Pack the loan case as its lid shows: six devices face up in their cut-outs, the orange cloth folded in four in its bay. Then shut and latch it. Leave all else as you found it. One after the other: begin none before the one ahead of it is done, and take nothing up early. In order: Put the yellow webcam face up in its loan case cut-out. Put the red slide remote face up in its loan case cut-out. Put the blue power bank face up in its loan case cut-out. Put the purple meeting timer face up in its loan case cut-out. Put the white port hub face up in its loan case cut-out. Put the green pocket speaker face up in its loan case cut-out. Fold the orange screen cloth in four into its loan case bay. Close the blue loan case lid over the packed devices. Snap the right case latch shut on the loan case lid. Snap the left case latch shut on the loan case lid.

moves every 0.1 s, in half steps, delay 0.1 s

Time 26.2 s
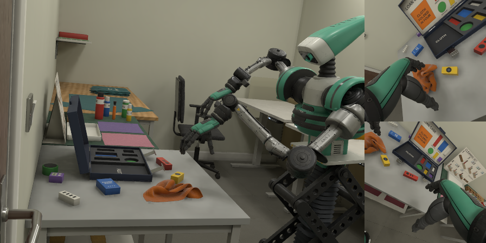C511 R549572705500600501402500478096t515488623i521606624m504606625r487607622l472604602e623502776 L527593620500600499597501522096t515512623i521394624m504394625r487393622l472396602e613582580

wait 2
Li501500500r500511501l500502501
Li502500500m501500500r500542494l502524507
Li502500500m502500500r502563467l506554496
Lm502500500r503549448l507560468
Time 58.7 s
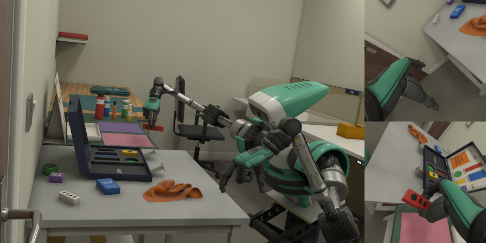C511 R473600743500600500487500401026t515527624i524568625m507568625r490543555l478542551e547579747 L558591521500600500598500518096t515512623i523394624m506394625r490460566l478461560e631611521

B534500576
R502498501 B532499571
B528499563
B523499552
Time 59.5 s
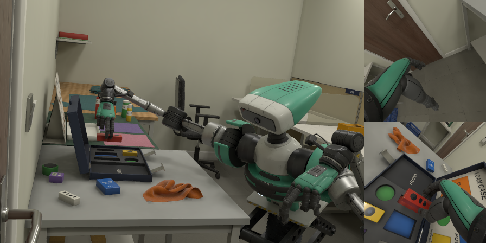C511 R435600668500600501521500402026t515527624i524568625m507568625r490543555l478542551e503579697 L589591488500600500587500550096t515512623i523394624m506394625r490460566l478461560e657611513

hold
hold
hold
hold
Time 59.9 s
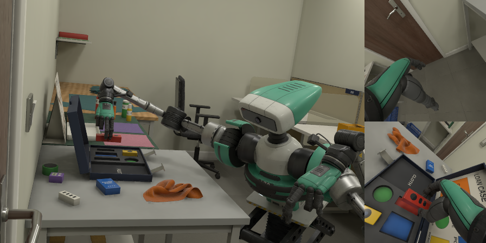C511 R435600668500600500522500402026t515527624i524568625m507568625r490543555l478542551e502579696 L590591488500600500586500551096t515512623i523394624m506394625r490460566l478461560e658611513

hold
hold
E493504
E470514
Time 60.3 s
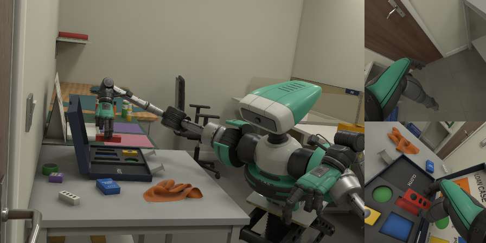C511 R435600667500600500522500402026t515527624i524568625m507568625r490543555l478542551e502579696 L590591488500600500586500551096t515512623i523394624m506394625r490460566l478461560e658611513

E439529
E411543
E400548
E412543
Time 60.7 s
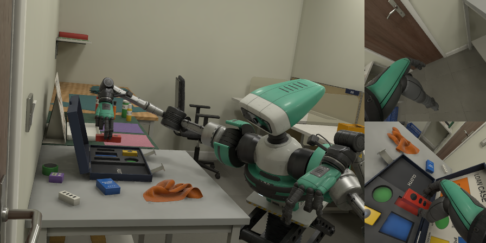C511 R435600667500600500522500402026t515527624i524568625m507568625r490543555l478542551e502579696 L590591488500600500586500551096t515512623i523394624m506394625r490460566l478461560e658611513

E441528
hold
hold
hold
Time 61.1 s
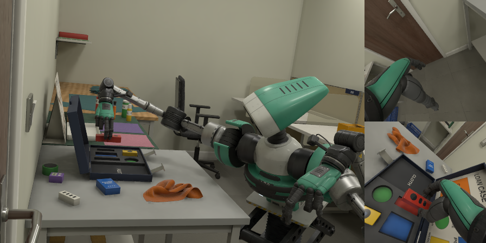C511 R435600667500600500522500402026t515527624i524568625m507568625r490543555l478542551e502579696 L590591488500600500586500551096t515512623i523394624m506394625r490460566l478461560e658611513

hold
hold
hold
R503538505
R505570507
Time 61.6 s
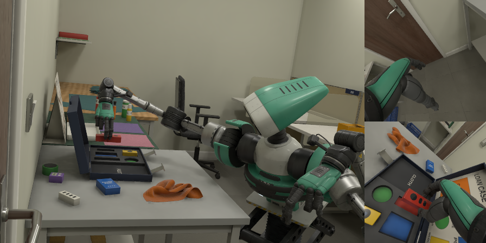C511 R435600667500600500522500402026t515527624i524568625m507568625r490543555l478542551e502579696 L590591488500600500586500551096t515512623i523394624m506394625r490460566l478461560e658611513

R503558507
hold
R502500498
hold
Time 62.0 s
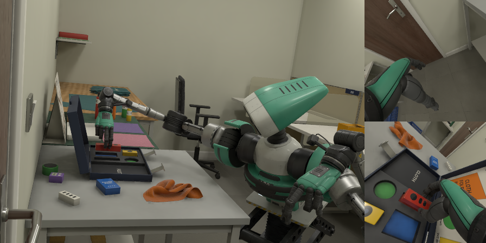C511 R435610668500600500522500402026t515527624i524568625m507568625r490543555l478542551e504584700 L590591488500600500586500551096t515512623i523394624m506394625r490460566l478461560e658611513

hold
R501520490505500497500
R505538480507502491500
R503538482
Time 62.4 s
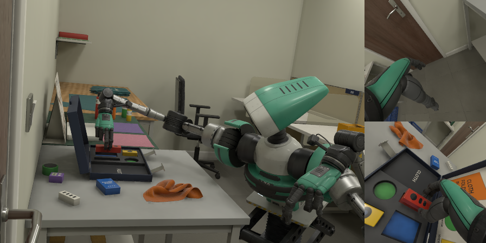C511 R436612667502600502522502402026t515527624i524568625m507568625r490543555l478542551e504584700 L590591488500600500586500551096t515512623i523394624m506394625r490460566l478461560e658611513

R501526492
R499514496500500500500
R497510495498500502500
R496508499487500504500
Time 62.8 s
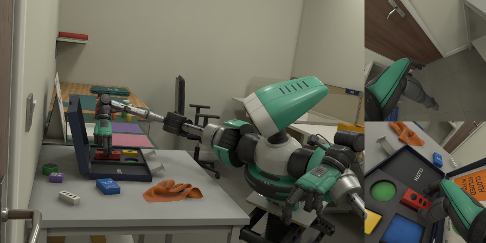C511 R436618665504600504521503402026t515527624i524568625m507568625r490543555l478542551e504585700 L590591488500600500586500551096t515512623i523394624m506394625r490460566l478461560e658611513

R499510506479500509500
R503512508483500508500
R503516505t503522493i498488497m499489496
R502516502t501508498i499496499m500496499
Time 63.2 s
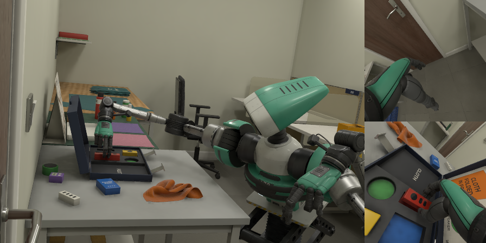C511 R435619665499600493521493403026t516527624i524568625m507568625r490543555l478542551e506587703 L590591488500600500586500551096t515512623i523394624m506394625r490460566l478461560e658611513

Rt500499500i500501500m500501500
Ri500502500m500502500
Rt500500499i500503500m500503500
Rt500499500i500502500m500503500
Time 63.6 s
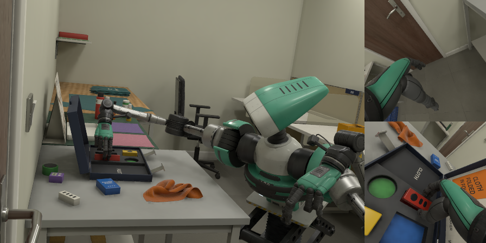C511 R435621665500600493521493403031t516523624i524570625m507570625r490543555l478542551e507588704 L590591488500600500586500551096t515512623i523394624m506394625r490460566l478461560e658611513

Rt500497500i500504500m500504500
Ri500502500m500502500
R500494500t500494500i500503500m500502500r500499501l500499501
R500470498t500489500i500507500m500507500r500499502
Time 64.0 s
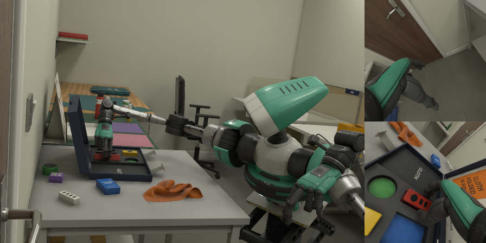C511 R436621665500600493521493403037t515521624i524573625m507573625r490543556l478542551e507588704 L590591488500600500586500551096t515512623i523394624m506394625r490460566l478461560e658611513

R501444492500502500500t500485500i500512500m500512500r500499505l500499504
R509438465502512502500t500485500i500516500m500516500r500499504l501499504
R515450435504524503500t500488500i500513500m500513500r500499506l501499506
R521472412503536505500r500499505
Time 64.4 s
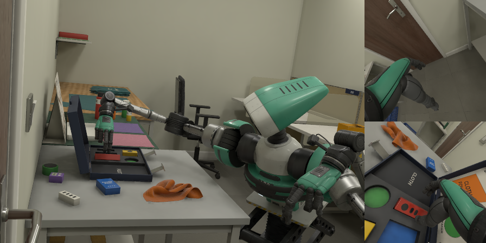C511 R436611660499600494516494401069t515505624i524588625m507588625r490541560l478540555e506587703 L590591488500600500586500551096t515512623i523394624m506394625r490460566l478461560e658611513

R522490402505546507500t500497500r500499505l500499504
R525500396505552507500r500500502l500500502
R525502394505554507500r500500501
R525504394503554507500
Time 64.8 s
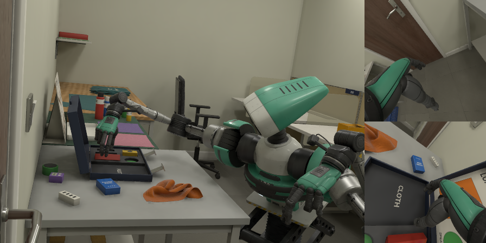C511 R440609640493600500483499401078t515500624i524593625m507593625r490540566l478539559e510589708 L590591488500600500586500551096t515512623i523394624m506394625r490460566l478461560e658611513

R523504394505552507500
R523502394505552507500
R523502394505552509500
R523504394505554509500e462464440 Le498500500
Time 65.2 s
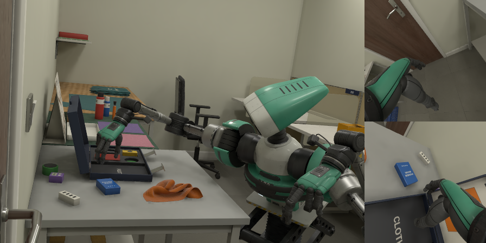C511 R445610619490599508448501415078t515500624i524593625m507593625r490540566l478539560e507587704 L590591488500600500586500551096t515512623i523394624m506394625r490460566l478461560e658611513

R523504396505554507500e459452421
R521500396505554507500
R522504402505550507500
R515502437503532505500
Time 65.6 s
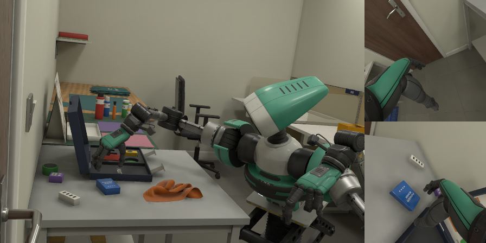C511 R449610597489598516420501440078t515500624i524593625m507593625r490540566l478539560e498578688 L590591488500600500586500551096t515512623i523394624m506394625r490460566l478461560e658611513

R505500477500512502500
hold
hold
R500532500t500504500i500497500m500497500
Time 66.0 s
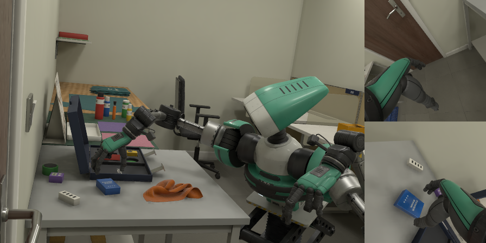C511 R450610592489598518414500448078t515500624i524593625m507593625r490540566l478539560e496575679 L590591488500600500586500551096t515512623i523394624m506394625r490460566l478461560e658611513

R500562498t500505500i499498500m500498500
R500566500t500512501i499494501m499494500r500500498l501500498
R500544500t500504500i500498500m500498500r500500501l501500500
R500522500t500498500r500500501
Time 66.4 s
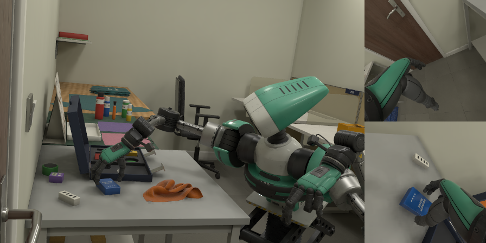C511 R450621592489598518414500448065t515508625i523588626m506589625r490540565l479539559e495578679 L590591488500600500586500551096t515512623i523394624m506394625r490460566l478461560e658611513

Rm500501500l500500501
Ri500501500
Rt500503500i500497500m500497500
Rt500509500i500491500m500491500
Rt500512500i500488500m500488500
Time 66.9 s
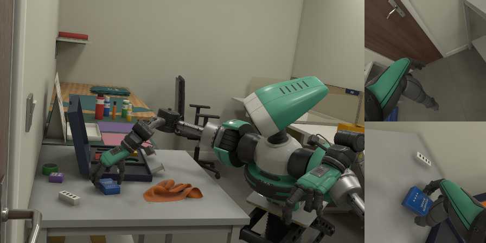C511 R450623592489598518415500448068t515505624i524588625m506588625r490540566l479539560e495579679 L590591488500600500586500551096t515512623i523394624m506394625r490460566l478461560e658611513

Rt500511500i500488500m500488500
Rt500501500i499500500m500501500
Rt501513498i499496499m500497498r500500498l500500498
Rt502526495i499491498m500491497r500500497
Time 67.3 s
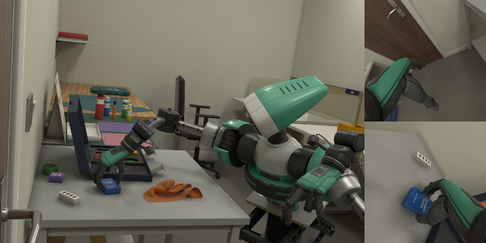C511 R450623592489598518415500448053t515511625i524579626m506579626r490540566l479539560e495579679 L590591488500600500586500551096t515512623i523394624m506394625r490460566l478461560e658611513

Rt502531494i499485498m499486497r500500497l501500497
Rt501528494m499486497r500500497
Rt502531492i499481497m499483496r500500497l501501498
Rr500500497l500500498
Rr500500497l500500498
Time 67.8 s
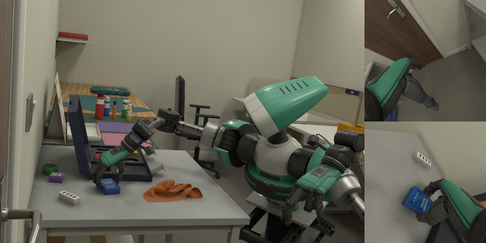C511 R450623592489598518415500448050t515514624i524580625m506579625r490540561l479540556e495579679 L590591488500600500586500551096t515512623i523394624m506394625r490460566l478461560e658611513

hold
Rt502532492r500501497l500501498
hold
hold
R502498500i498483497m500484496r499501499l500501498
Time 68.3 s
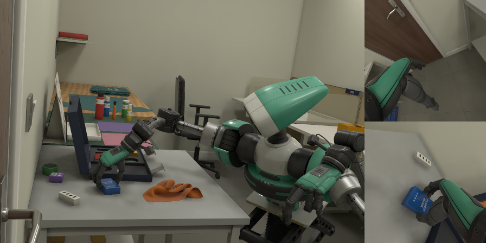C511 R450623592489598518415500448050t515514624i524579625m506579625r491541557l479541553e495579679 L590591488500600500586500551096t515512623i523394624m506394625r490460566l478461560e658611513

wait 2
Rr500501499
hold
R500482502e500488498
R499456506e502484500
R495434521500496500500e508486515
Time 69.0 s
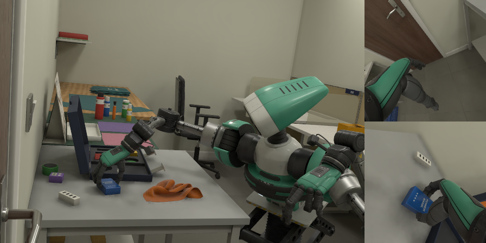C511 R450622592489598518414500448050t515514624i523579625m506579625r490542556l478541551e495578680 L590591488500600500586500551096t515512623i523394624m506394625r490460566l478461560e658611513

R491430547500490500500
R487444575500478500500
R482472598500464500500
R478492612500456500500
